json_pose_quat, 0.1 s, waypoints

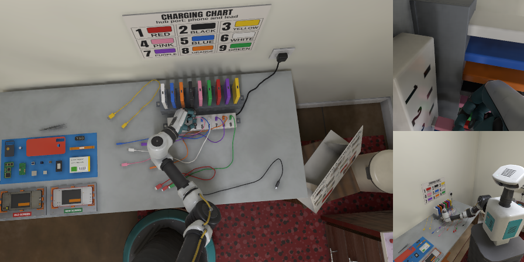R 278 -671 888, -60 -60 -53, 67 -74 9, 0, tips 18 40 106, 20 49 107, 6 44 72, -10 40 63, -21 39 57. Base. Camera 118 -468 2091, 11 -13 -99, -80 -59 -1
{"arm": {"position": [0.278, -0.671, 0.888], "rotation": [0.212, 0.823, 0.292, -0.439], "gripper": 0.000, "thumb": [0.018, 0.040, 0.106], "index": [0.020, 0.049, 0.107], "middle": [0.006, 0.044, 0.072], "ring": [-0.010, 0.040, 0.063], "little": [-0.021, 0.039, 0.057]}, "base": [0.000, 0.000, 0.000]}

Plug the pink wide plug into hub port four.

{"arm": {"position": [0.276, -0.671, 0.879], "rotation": [0.211, 0.823, 0.293, -0.439], "thumb": [0.021, 0.062, 0.090], "index": [0.025, 0.030, 0.091], "middle": [0.006, 0.044, 0.068], "ring": [-0.010, 0.040, 0.061], "little": [-0.020, 0.040, 0.055]}, "base": [0.000, 0.000, 0.001]}
